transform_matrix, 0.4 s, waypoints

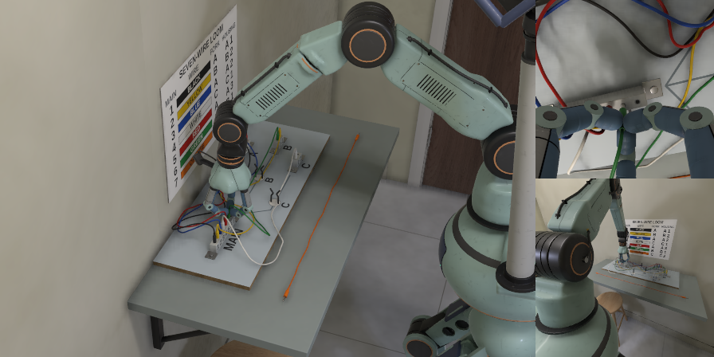R 542 131 59, 3 0 -100, -70 -72 -2, 2, tips 0 -11 133, 7 4 131, -7 6 134. Base. Camera -15 1445 1254, 26 -75 -61, -94 -35 2
matrix: 0.718 -0.695 0.032 0.542 -0.696 -0.718 -0.005 0.131 0.026 -0.019 -0.999 0.059; gripper: 0.002; thumb: 0.000 -0.011 0.133; index: 0.007 0.004 0.131; middle: -0.007 0.006 0.134
base: 0.000 0.000 0.000

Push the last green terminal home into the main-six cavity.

matrix: 0.718 -0.695 0.031 0.546 -0.695 -0.719 -0.006 0.129 0.026 -0.017 -1.000 0.050; gripper: 0.005; thumb: 0.000 0.006 0.120; index: -0.011 -0.006 0.114; middle: 0.014 -0.008 0.112
